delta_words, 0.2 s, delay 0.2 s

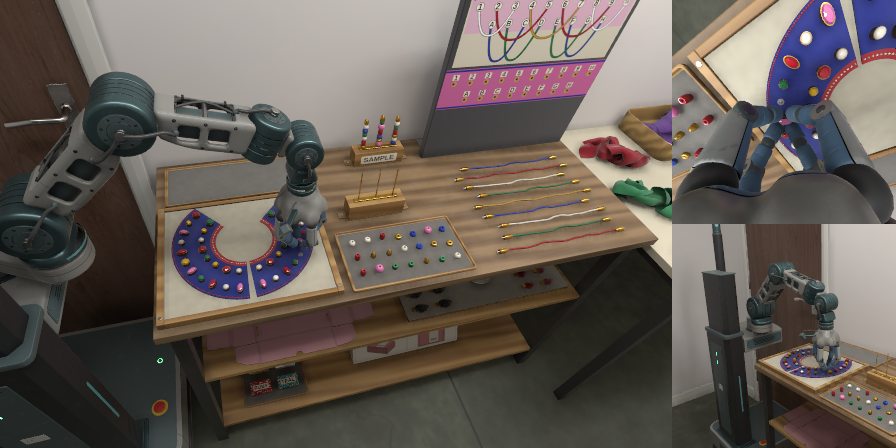R -29 727 608, 0 100 0, -51 0 86, 13, tips 0 -15 158, 17 0 158, 0 16 158, -15 0 157. Base. Camera 787, 5 74 67, 100 -7 0

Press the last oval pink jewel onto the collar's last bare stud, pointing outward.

R right 2 down 15 near 16 ccw 2 close 13t500503499i498500499m500496499r501500499 B500500500
